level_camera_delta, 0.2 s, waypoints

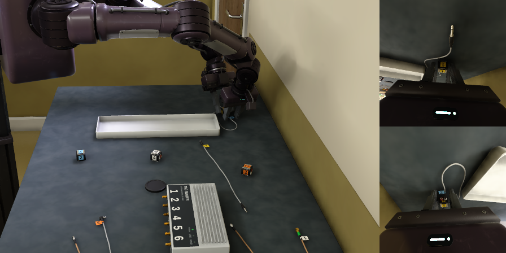R 150 715 1513, -16 90 40, -93 0 -37, 30. L 131 715 1561, 21 82 -54, 93 1 37, 37. Base. Camera 734, 1 45 89, 100 -2 0

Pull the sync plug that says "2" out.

R500500500499501500470 L500499500500499500463 B501500500
